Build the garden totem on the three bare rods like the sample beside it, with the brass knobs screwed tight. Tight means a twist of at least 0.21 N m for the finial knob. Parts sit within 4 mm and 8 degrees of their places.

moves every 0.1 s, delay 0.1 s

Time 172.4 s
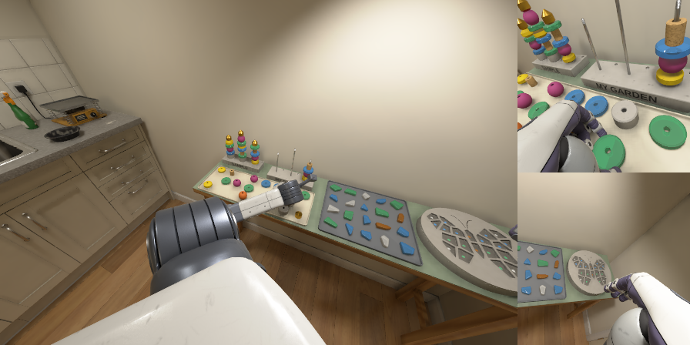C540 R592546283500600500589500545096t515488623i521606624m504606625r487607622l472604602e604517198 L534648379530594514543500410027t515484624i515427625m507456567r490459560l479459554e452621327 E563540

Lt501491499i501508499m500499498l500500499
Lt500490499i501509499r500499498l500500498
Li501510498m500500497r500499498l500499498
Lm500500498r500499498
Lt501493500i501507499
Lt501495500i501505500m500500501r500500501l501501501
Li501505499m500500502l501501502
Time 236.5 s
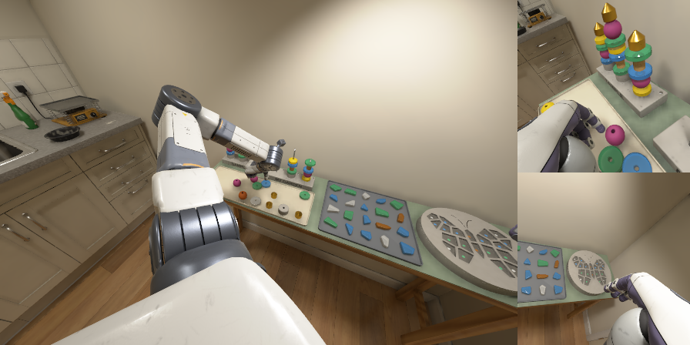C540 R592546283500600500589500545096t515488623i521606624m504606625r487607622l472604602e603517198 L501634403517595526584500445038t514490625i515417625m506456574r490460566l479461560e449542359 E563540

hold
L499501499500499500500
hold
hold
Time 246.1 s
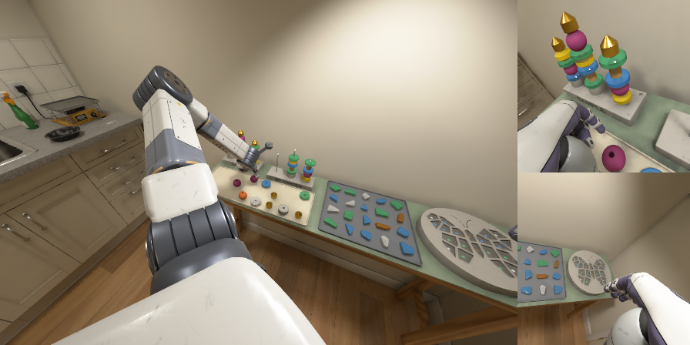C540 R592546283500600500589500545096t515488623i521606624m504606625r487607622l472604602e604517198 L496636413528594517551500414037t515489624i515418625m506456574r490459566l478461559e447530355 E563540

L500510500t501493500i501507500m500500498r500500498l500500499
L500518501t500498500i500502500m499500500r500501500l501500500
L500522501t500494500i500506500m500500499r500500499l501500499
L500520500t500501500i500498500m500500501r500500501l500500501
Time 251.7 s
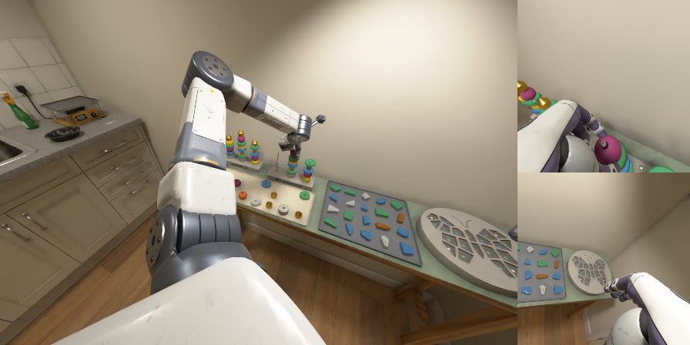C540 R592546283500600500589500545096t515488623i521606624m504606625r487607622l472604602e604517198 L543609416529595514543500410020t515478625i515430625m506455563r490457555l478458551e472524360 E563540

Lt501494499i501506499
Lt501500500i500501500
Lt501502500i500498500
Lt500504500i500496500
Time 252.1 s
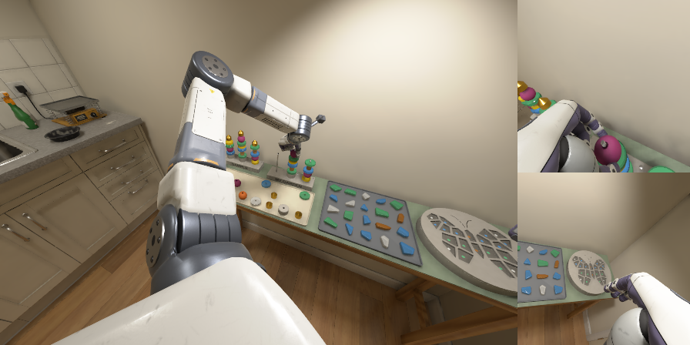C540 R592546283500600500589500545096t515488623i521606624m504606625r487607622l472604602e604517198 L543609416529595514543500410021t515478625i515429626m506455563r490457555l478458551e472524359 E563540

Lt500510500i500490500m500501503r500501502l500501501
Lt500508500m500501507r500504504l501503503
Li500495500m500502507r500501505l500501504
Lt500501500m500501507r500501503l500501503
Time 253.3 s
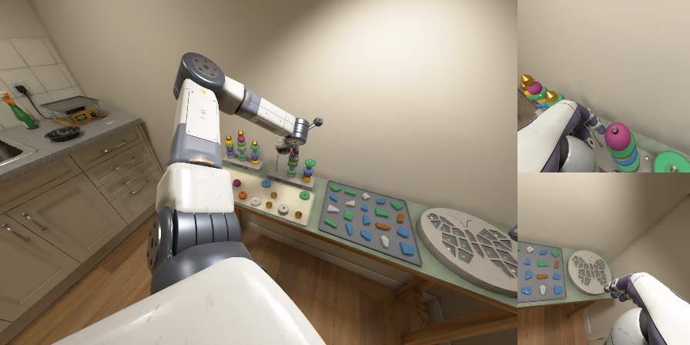C540 R592546283500600500589500545096t515488623i521606624m504606625r487607622l472604602e604517197 L538611409529595514543500410035t515488625i515419626m506457574r490459565l479461559e466525359 E563540

L489526453500503500500e490509501
L490528453500503500500e495512503
L491529454499503500500e497517505
L491529454499503500500e493530506
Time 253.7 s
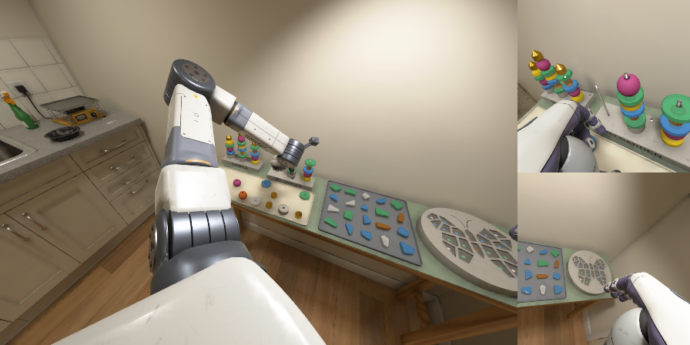C540 R592546283500600500589500545096t515488623i521606624m504606625r487607622l472604602e604517198 L533620391530594514540501408035t515488625i515419626m506457574r490460566l479461559e460529359 E563540

L491529454499503500500e487539507
L491527456e499533506
L492522463500502500500
L495517472
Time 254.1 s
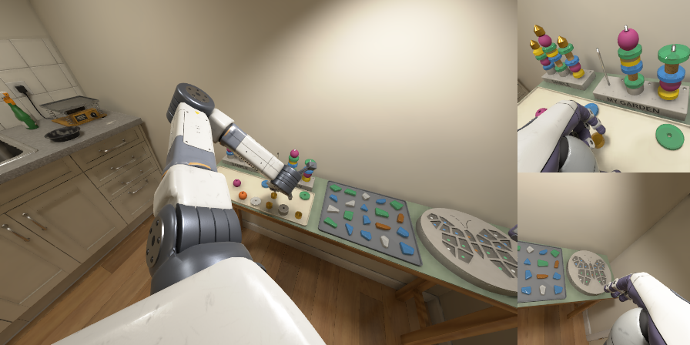C540 R592546283500600500589500545096t515488623i521606624m504606625r487607622l472604602e604517197 L529632372531594512537500407035t515488625i515419626m506457574r490460566l479461559e458541362 E563540

L498509484
hold
hold
hold
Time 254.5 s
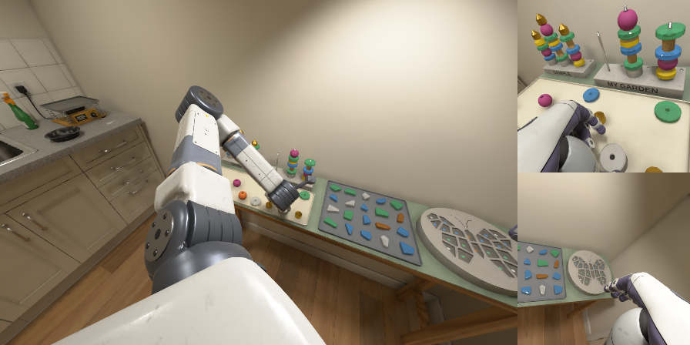C540 R592546283500600500589500545096t515488623i521606624m504606625r487607622l472604602e603517198 L527636365531594512536500407035t515488625i515419626m506457574r490460566l479461559e462542363 E563540

hold
L500505500
L500510500500501501500
L500517500
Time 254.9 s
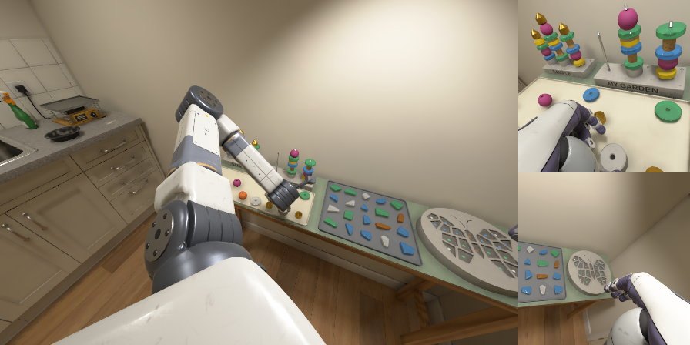C540 R592546283500600500589500545096t515488623i521606624m504606625r487607622l472604602e604517198 L527637365531594512536500407035t515488625i515419626m506457574r490460566l479461559e463542363 E563540

L500521500
L500520499
L500513499
L500506500
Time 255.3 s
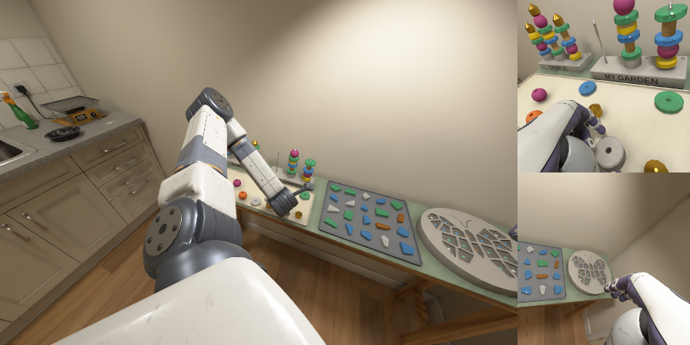C540 R592546283500600500589500545096t515488623i521606624m504606625r487607622l472604602e604517197 L527644365530595511535500406035t515488625i515419626m506457574r490460566l479461559e470544364 E563540

L500502500
hold
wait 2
Lt500495500i500505500
hold
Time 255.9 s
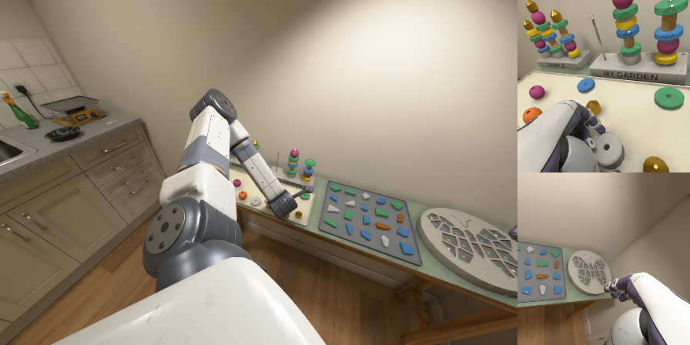C540 R592546283500600500589500545096t515488623i521606624m504606625r487607622l472604602e604517198 L527646364530595511535500406035t515488625i515419626m506457574r490460566l479461559e471544365 E563540

Li500505500
Lt500496500i500506500
Lt500496500i500506500
Lt500496500i500501500
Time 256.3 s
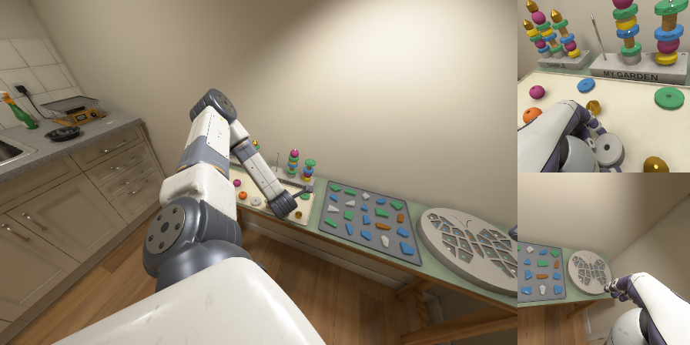C540 R592546283500600500589500545096t515488623i521606624m504606625r487607622l472604602e604517198 L527646364530595511535500406026t515482625i515426626m506457574r490460566l479461559e471544365 E563540

Lt500498499i500503499
Lt501493498i501508498m500500498r500500499l500500499
Lt501489498i502514497m500500497r500500497l501500497
Lt501487498m500500497
L500496500m500500497r500500497l501499497
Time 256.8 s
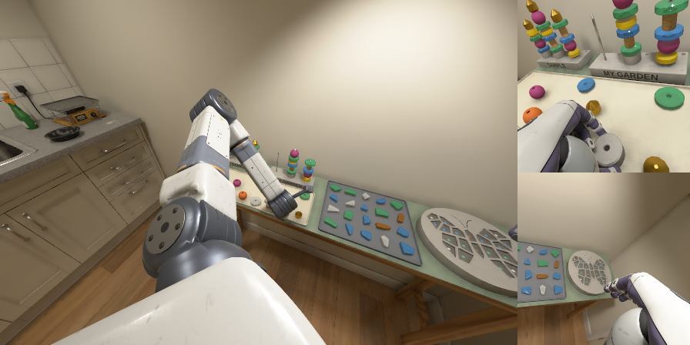C540 R592546283500600500589500545096t515488623i521606624m504606625r487607622l472604602e604517198 L527646364530595511535500406024t515481624i515428625m506457572r490460565l479461558e471544365 E563540

L500488501t501487498i501512498m500500497r500500497l501500497
L499479508m500500497e475493496
L499470521500499499500m500500497r500500497l500500498e453506491
L499467532e432536484
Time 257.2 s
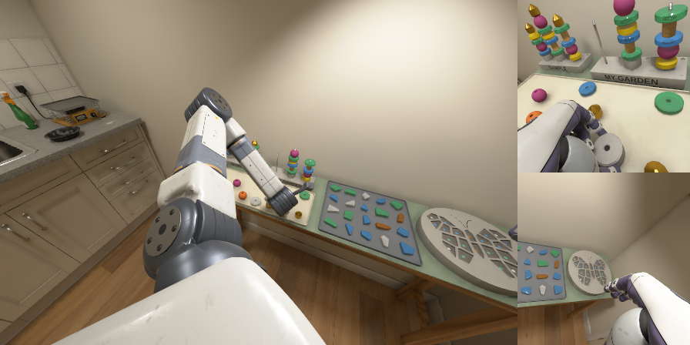C540 R592546283500600500589500545096t515488623i521606624m504606625r487607622l472604602e603517197 L527642366530595511535500406023t515480624i516428625m506457569r490460561l480461555e466543364 E563540

L498469539500498500500i501513497m500500497r500499497l500499498e431565479
L497470543500498500500e449569477
L497470545500498500500m500500497l500499498e472549482
L497469547501498500500m500499498r499499499e489522491
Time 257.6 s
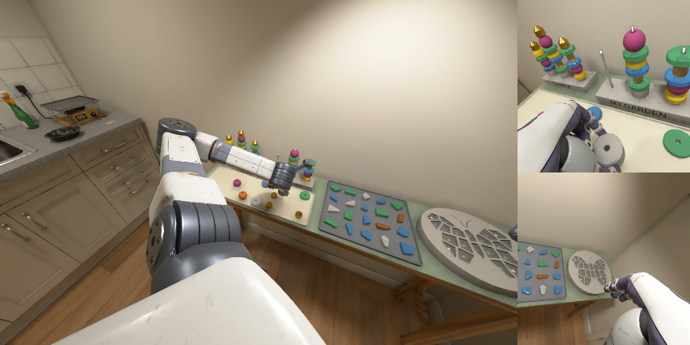C540 R592546283500600500589500545096t515488623i521606624m504606625r487607622l472604602e604517197 L527629380530595512537499407023t515481624i515428625m507456565r491459558l479460552e442562357 E563540

L498467547501498500500
L497468548
L498468548501498500500m500499499r500499499l500499499
L498471548501498500500
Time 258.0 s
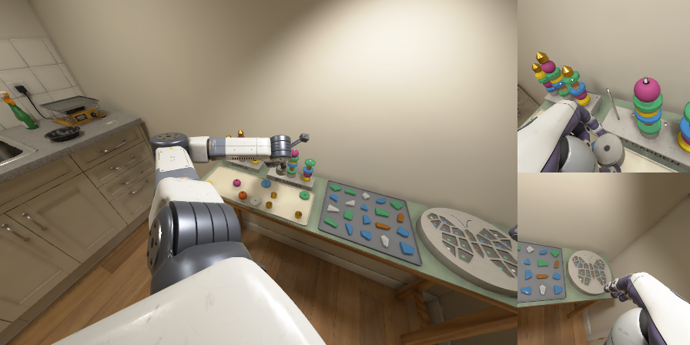C540 R592546283500600500589500545096t515488623i521606624m504606625r487607622l472604602e603517198 L526616399530595512540499408024t515481624i515428625m506456563r490458557l479459551e439568355 E563540

L498477549501498500500
L498485546500498500500
L498493536
L499498522501499500500
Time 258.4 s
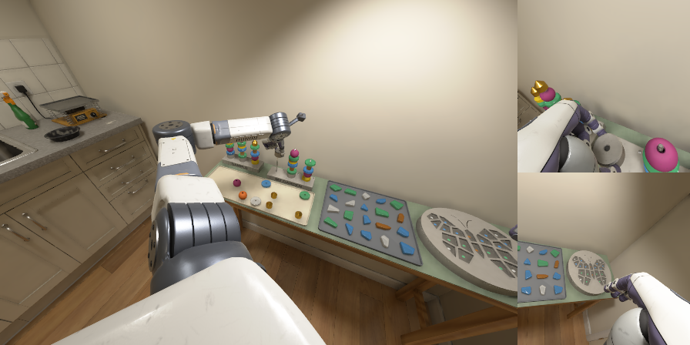C540 R592546283500600500589500545096t515488623i521606624m504606625r487607622l472604602e603517198 L525607418529595513542500409024t515481624i515428625m506455562r490458556l478458551e444559358 E563540

L499501510
hold
hold
hold
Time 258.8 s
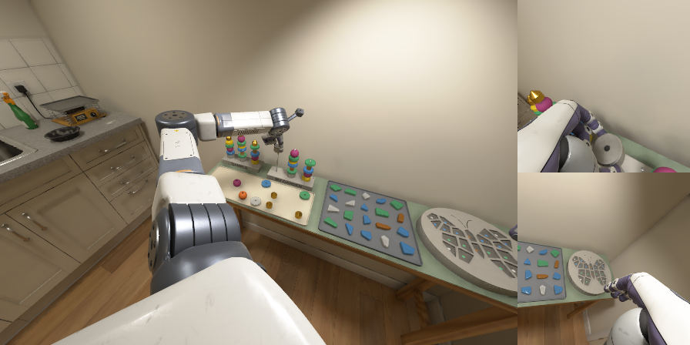C540 R592546283500600500589500545096t515488623i521606624m504606625r487607622l472604602e604517198 L525607424529595514543500410024t515481624i515428625m506455562r490458556l478458551e446554359 E563540

L500502499
L500505499
L500509499
L500512499
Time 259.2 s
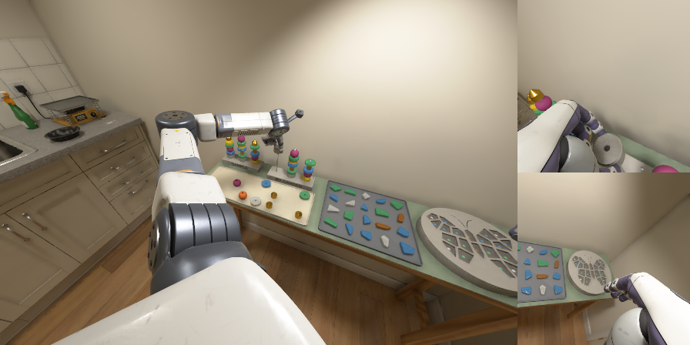C540 R592546283500600500589500545096t515488623i521606624m504606625r487607622l472604602e604517197 L525608424529595514543500410024t515481624i515428625m506455562r490458556l478458551e446555359 E563540

L500514500
L500516500
L500523500
L500532500
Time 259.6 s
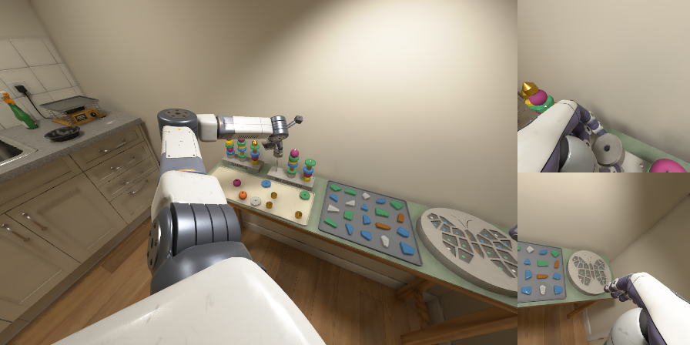C540 R592546283500600500589500545096t515488623i521606624m504606625r487607622l472604602e604517198 L525614424529595514543500410024t515481624i515428625m506455562r490458556l478458550e447553359 E563540

L500537500
L500538500
L500537500
L500534499
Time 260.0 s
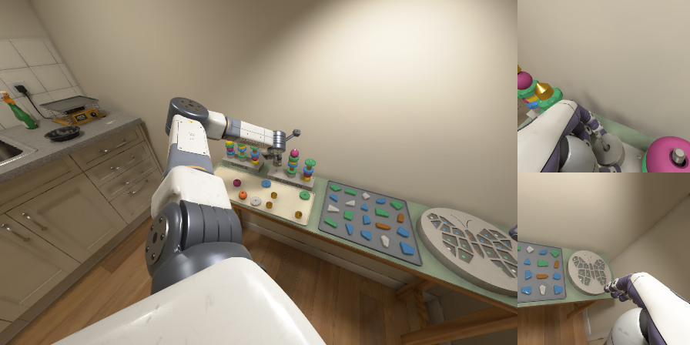C540 R592546283500600500589500545096t515488623i521606624m504606625r487607622l472604602e604517198 L525629424529595514543500410024t515481624i515428625m506455562r490458556l478458550e453548361 E563540

L500527499
L500517500
L500508500
hold
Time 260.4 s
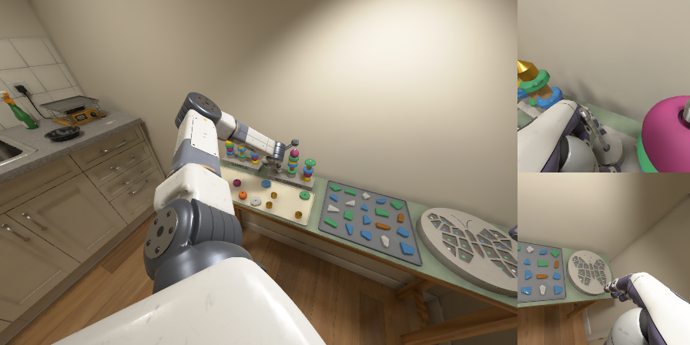C540 R592546283500600500589500545096t515488623i521606624m504606625r487607622l472604602e603517197 L525639424529595514543500410024t515481624i515428625m506455562r490458556l478458550e461546363 E563540

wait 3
Lt501490498i501509498r500499500
Lt500497500i500503500r500499500
Lt500501500i500499500r500501500
Lt500503500i500497500r500501500
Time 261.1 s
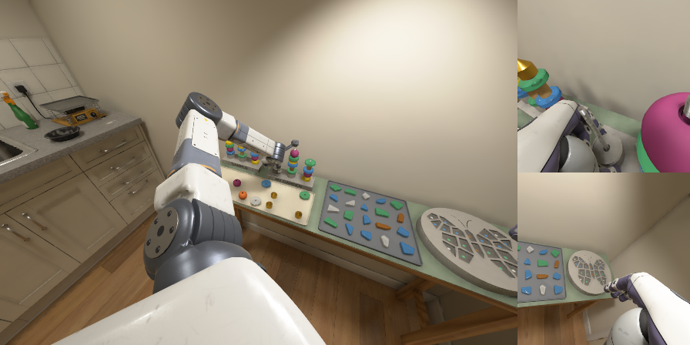C540 R592546283500600500589500545096t515488623i521606624m504606625r487607622l472604602e604517198 L525639424529595514543500410025t515481624i515427626m506455562r490457556l478458550e462546363 E563540

Lt500505500i500495500
Lt500510500i500489500m500501505r500501504l501502502
Lt500507500i500492500m500502507l500502505
Lm500502507r500501507l500501504
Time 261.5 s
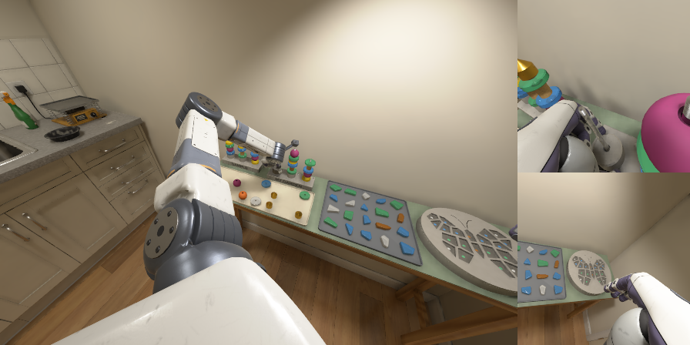C540 R592546283500600500589500545096t515488623i521606624m504606625r487607622l472604602e604517198 L525639424529595514543500410036t515489624i515419626m506456565r490459558l479460552e461546363 E563540

Lm500500506l500501506
Lm500500505r500500504
L499500499t500499500l501500504
L496500496t500499500r500500502
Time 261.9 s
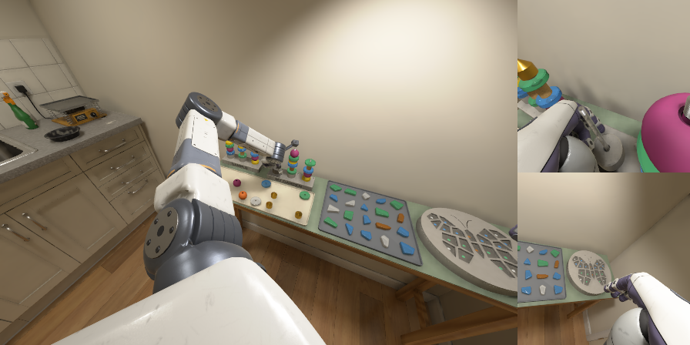C540 R592546283500600500589500545096t515488623i521606624m504606625r487607622l472604602e604517198 L525639424529595514543500410039t515491624i515417625m506457573r490459564l478461558e461546363 E563540

L491500491l500500501
L482499481500498500500
L476497472500495500500
L475496466500491500500e448553478
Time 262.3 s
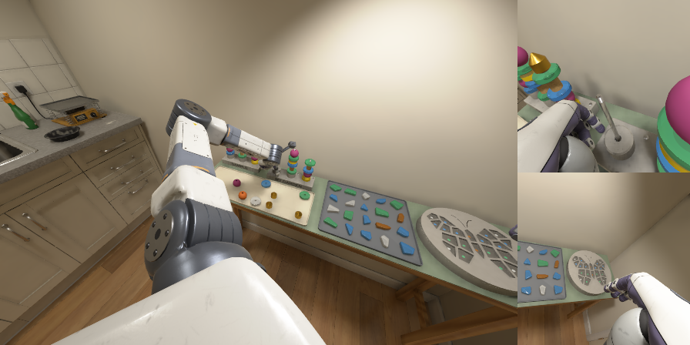C540 R592546283500600500589500545096t515488623i521606624m504606625r487607622l472604602e603517197 L520638419529595515544501410038t515490624i515417625m506457574r490460566l478461560e454549362 E563540

L477495466499488500500e461549478
L482495474500489500500e475531483
L489496483500492500500
L495498492
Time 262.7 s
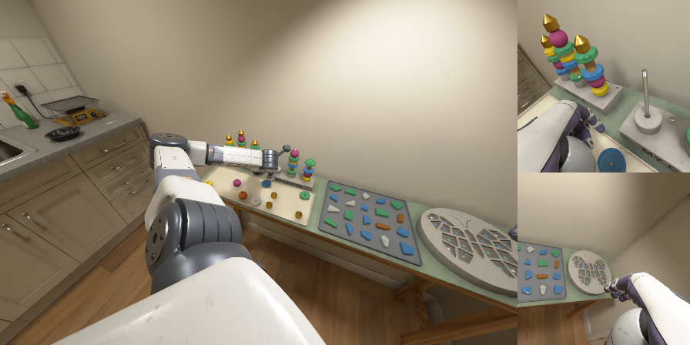C540 R592546283500600500589500545096t515488623i521606624m504606625r487607622l472604602e604517198 L512637407527595519557500418038t515490624i515417625m506457574r490460566l478461560e437568354 E563540

hold
hold
hold
hold
L500506500
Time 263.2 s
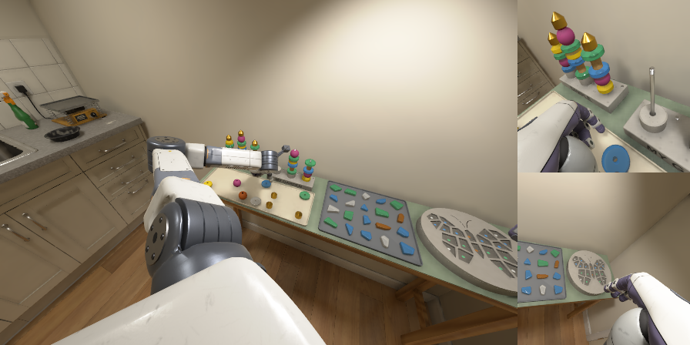C540 R592546283500600500589500545096t515488623i521606624m504606625r487607622l472604602e604517197 L511636406526595519558500419038t515490624i515417625m506457574r490460566l478461560e436569353 E563540

L500512500
L500520500
L500525500
L500522500e513485509
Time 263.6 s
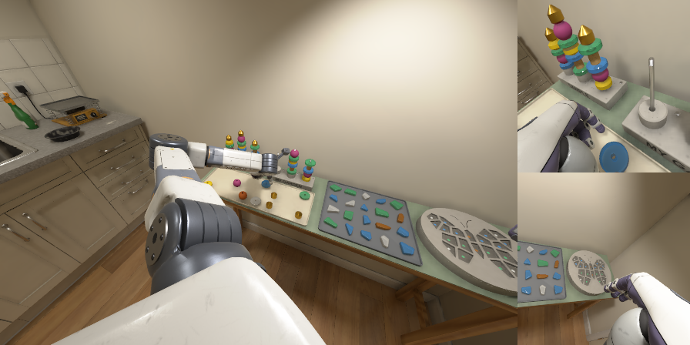C540 R592546283500600500589500545096t515488623i521606624m504606625r487607622l472604602e604517198 L511641406526595519558500419038t515490624i515417625m506457574r490460566l478461560e438567354 E563540

L500514501e509494505
L500507500e504500502
Le500501500
hold
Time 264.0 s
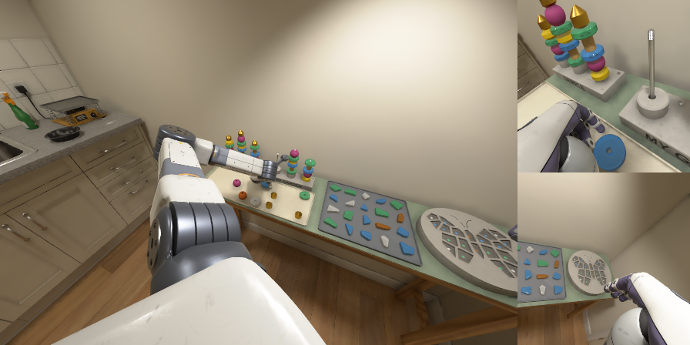C540 R592546283500600500589500545096t515488623i521606624m504606625r487607622l472604602e603517198 L510647406526595519558500419038t515490624i515417625m506457574r490460566l478461560e442564357 E563540

hold
hold
Lt500495500i500505500
hold
Li500505500
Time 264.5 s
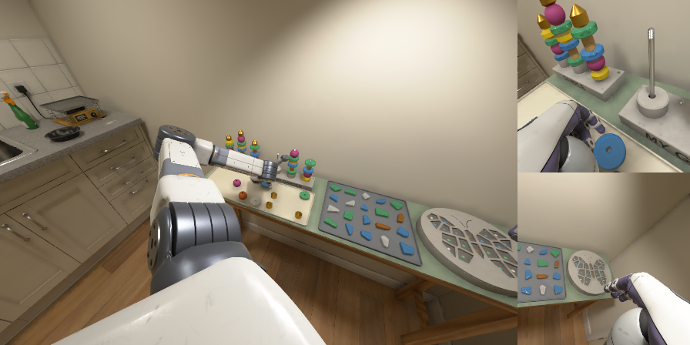C540 R592546283500600500589500545096t515488623i521606624m504606625r487607622l472604602e604517198 L511647406526595519558500419035t515488624i515419625m506457574r490460566l478461560e442564357 E563540

Lt500496500i500505500
Li500505500
Lt500496500i500505500
Lt500496500i500501500
Lt501497500i501504500
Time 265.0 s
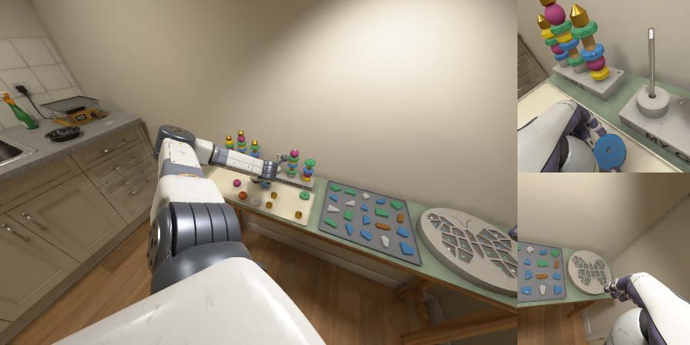C540 R592546283500600500589500545096t515488623i521606624m504606625r487607622l472604602e604517198 L511647406526595519558500419027t515483625i515425626m506457574r490460566l478461560e442564357 E563540

Lt501493499i501508499m500500498r500500498l501500498
Lt501492499i501510498m500500497r500500497
Lt500491499i501511498m500500497l501500497
Lm500500497r500500497
Lt500490499m500500497r500500497l501500497
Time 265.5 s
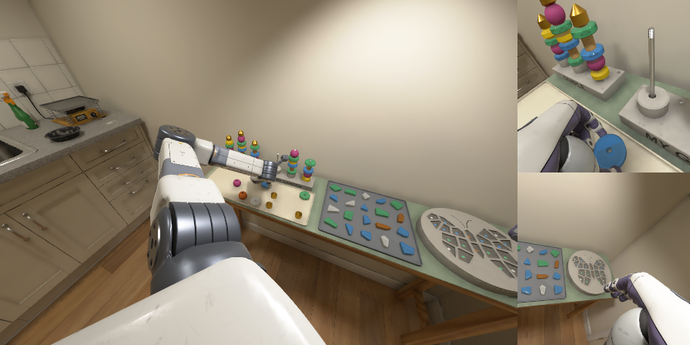C540 R592546283500600500589500545096t515488623i521606624m504606625r487607622l472604602e604517197 L510648406526595519558500419026t515483624i515426625m507457571r490460563l479461557e442564357 E563540

Lm500500497
Lm500500497r500500497l500500498
L500499500m500500497l500500498
L500493500m500500497r499499497l500500498e497499499
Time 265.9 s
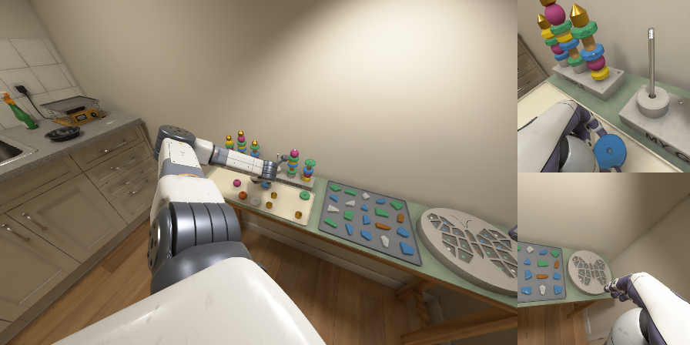C540 R592546283500600500589500545096t515488623i521606624m504606625r487607622l472604602e604517198 L511647406526595519558500419026t515483625i515426625m507457567r491460560l479461554e442564357 E563540

L501484500e490508494
L501469501m500499498l500499499e483519488
L501455503e482521486
L503446506500501500500m500499498r500499499l500499499e488514490
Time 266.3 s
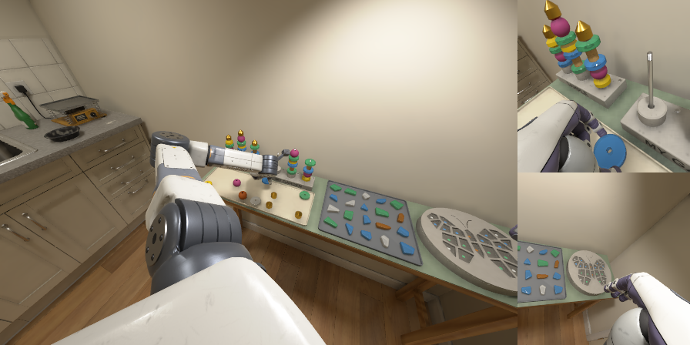C540 R592546283500600500589500545096t515488623i521606624m504606625r487607622l472604602e603517197 L511639406526595519558500419026t515483625i515426625m507456564r490459557l479460552e438567354 E563540

L507445511500503500500e497502498
L513448517500506500500
L517452522500508500500i501509499r500499499l500499499
L523461529500509500500
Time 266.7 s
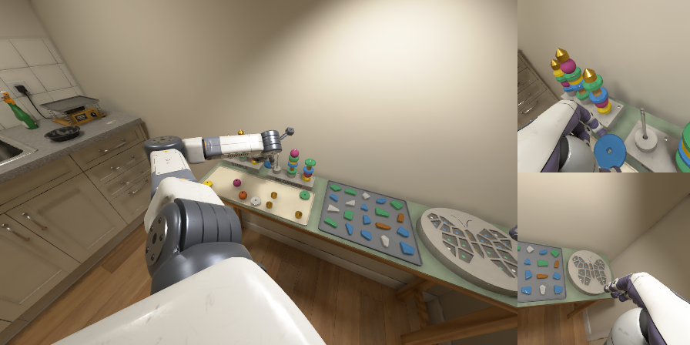C540 R592546283500600500589500545096t515488623i521606624m504606625r487607622l472604602e604517198 L514617411527595517554500416027t515483625i515426625m507455562r490458557l478459552e436569353 E563540

L525473533501509500500
L522487529501507500500
L516495521
L508500511500502500500
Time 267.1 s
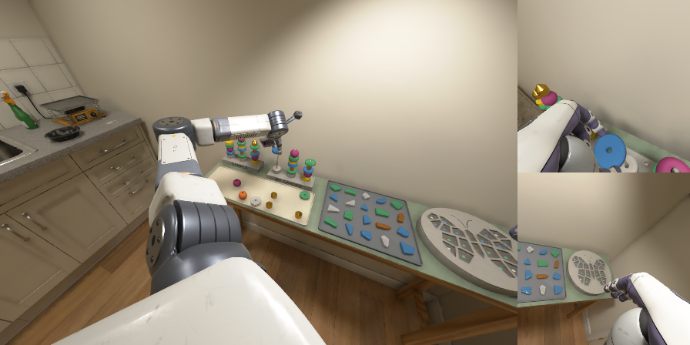C540 R592546283500600500589500545096t515488623i521606624m504606625r487607622l472604602e603517197 L523608423529595514544500410027t515482625i515426626m507455562r490458556l478459551e444558358 E563540

hold
hold
hold
hold
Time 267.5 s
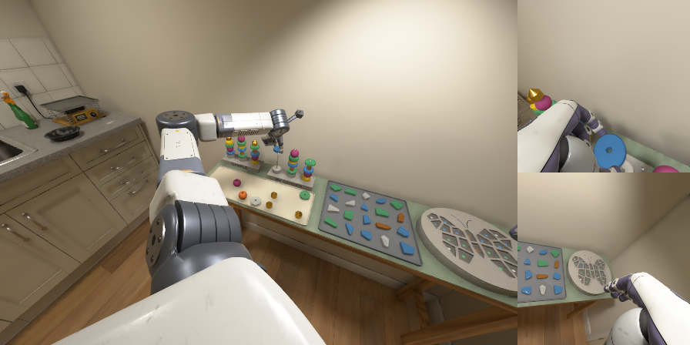C540 R592546283500600500589500545096t515488623i521606624m504606625r487607622l472604602e604517198 L525608424529595514543500410027t515482625i515426626m507455562r490458556l478459551e446555359 E563540

L500503499
L500506499
L499510499
L500512500
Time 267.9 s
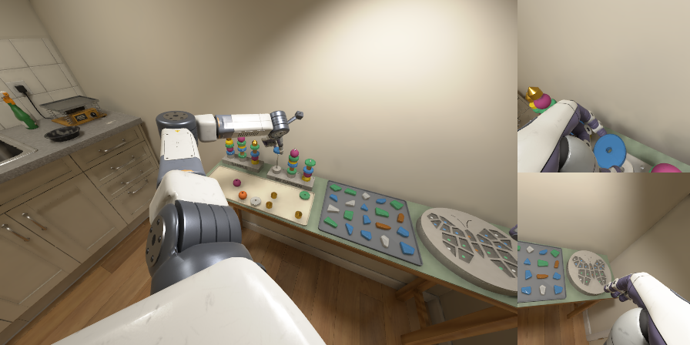C540 R592546283500600500589500545096t515488623i521606624m504606625r487607622l472604602e603517198 L525610424529595514543500410027t515482625i515426626m507455562r490458556l478459551e446555359 E563540

L500515500
L500517500
L500525500
L500534500
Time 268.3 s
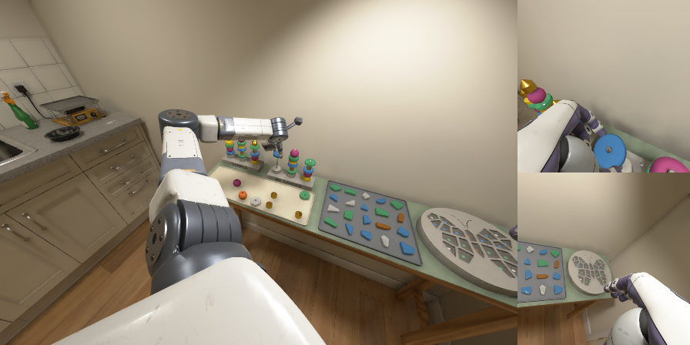C540 R592546283500600500589500545096t515488623i521606624m504606625r487607622l472604602e603517198 L525616424529595514543500410027t515482625i515426626m507455562r490458556l478459551e447554360 E563540

L500538500
L500537500
L500528500
L500518499e514493504
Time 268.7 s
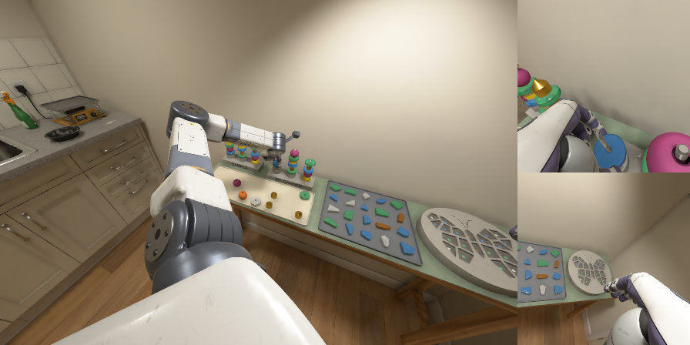C540 R592546283500600500589500545096t515488623i521606624m504606625r487607622l472604602e603517197 L525631424529595514543500410027t515482625i515426626m507455562r490458556l478459551e453550361 E563540

L500508499e508494502
hold
L500500500
hold
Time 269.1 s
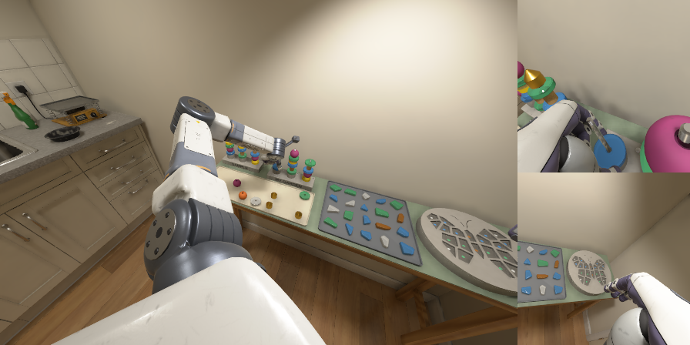C540 R592547283500600500589500545096t515488623i521606624m504606625r487607622l472604602e604517198 L525634424529595514543500410027t515482625i515426626m507455562r490458556l478459551e457548362 E563540

hold
Lt501495499i501505499
Lt500501500i500501500
Lt500502500i500498500
Lt500504500i500496500
Lt500507500i500491500m500501503r500501502l500501501
Lt500505500i500493500m500501506r500503503l501503503
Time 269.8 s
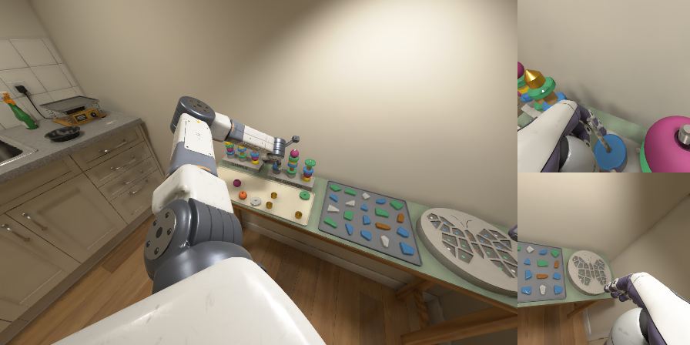C540 R592546283500600500589500545096t515488623i521606624m504606625r487607622l472604602e604517198 L525634424529595514543500410032t515486625i515423626m507455563r490458556l478459551e457548362 E563540

Lt500502500i500496500r500502506l501502505
Lm500500506
L496500498m500500506r500500503
L489500495i500501500r500500502l500500502
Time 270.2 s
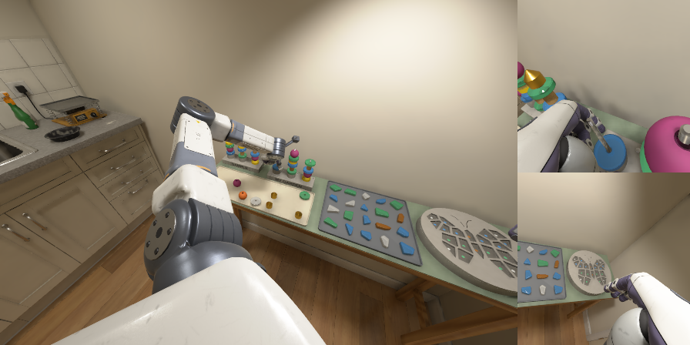C540 R592546283500600500589500545096t515488623i521606624m504606625r487607622l472604602e604517198 L525634424529595514543500410037t515489625i515417626m507457570r490460562l479461556e457548362 E563540

L477500490r500500502
L466502485m500500501r500500502l500500502e444558475
L457503481500500499500r500500502e438571462
L449503480r500500502l501500502e443566453
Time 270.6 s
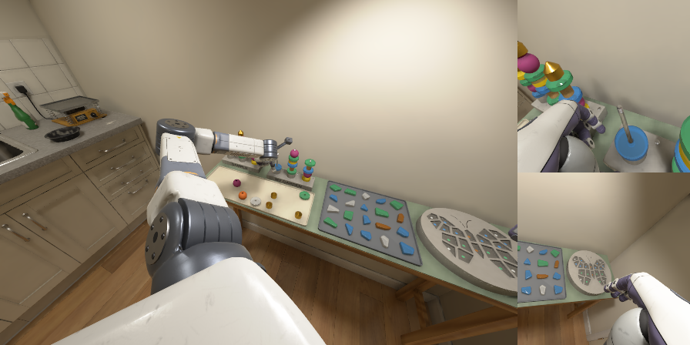C540 R592547283500600500589500545096t515488623i521606624m504606625r487607622l472604602e604517197 L515635420529595514543500410037t515489625i515418626m507457574r490460564l478461558e443560358 E563540

L444502481e450553448
L443502481e459549444
L444503481e466545442
L445504481e473539442
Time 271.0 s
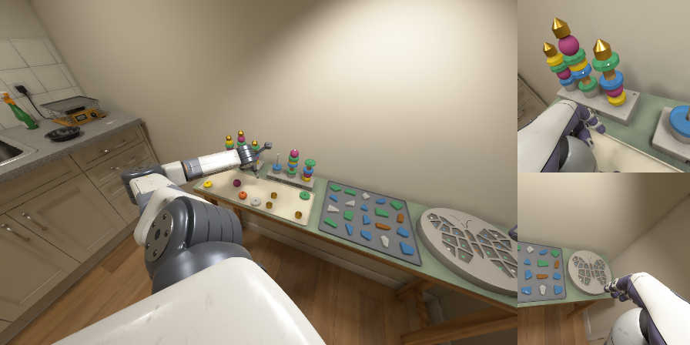C540 R592546283500600500589500545096t515488623i521606624m504606625r487607622l472604602e604517198 L493635412529595514543500410037t515489625i515418626m507457574r490460566l479461559e423583338 E563540

L451503483e482532448
L464502487e490524461
L479501492
hold
